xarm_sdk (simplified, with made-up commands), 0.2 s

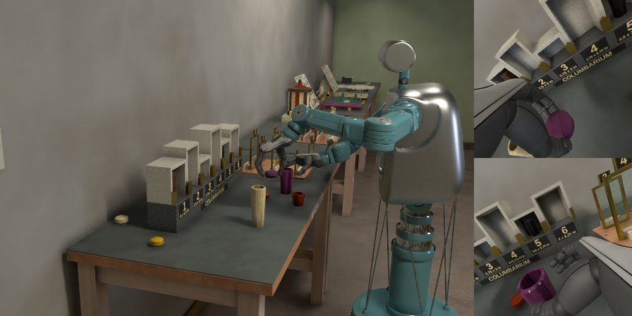R 489 158 76, 39 84 -38, 90 -43 0, 64, tips 15 7 124, 21 87 126, 4 86 125. L 502 431 143, 0 0 -100, -94 -34 0, 42, tips 15 -18 124, 22 -76 125, 4 -74 125. Base. Camera 94 2041 612, 30 -92 -25, -95 -32 1
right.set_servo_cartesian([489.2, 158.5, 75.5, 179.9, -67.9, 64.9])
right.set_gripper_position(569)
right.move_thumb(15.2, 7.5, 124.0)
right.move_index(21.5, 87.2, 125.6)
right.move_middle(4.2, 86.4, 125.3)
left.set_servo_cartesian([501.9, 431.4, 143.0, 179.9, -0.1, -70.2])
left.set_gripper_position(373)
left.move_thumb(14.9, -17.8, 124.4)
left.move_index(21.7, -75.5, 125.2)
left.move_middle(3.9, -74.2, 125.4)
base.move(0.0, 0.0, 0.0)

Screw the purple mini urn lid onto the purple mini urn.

right.set_servo_cartesian([498.6, 176.4, 65.5, 179.9, -67.9, 64.9])
right.set_gripper_position(540)
right.move_thumb(15.2, 8.5, 124.0)
right.move_index(21.4, 85.1, 125.6)
right.move_middle(4.2, 85.5, 125.1)
left.set_servo_cartesian([502.0, 431.2, 143.2, 180.0, -0.1, -70.2])
left.set_gripper_position(243)
left.move_thumb(16.0, -34.2, 121.5)
left.move_index(21.2, -64.8, 123.3)
left.move_middle(4.1, -68.8, 124.2)
base.move(0.1, 0.3, 0.0)
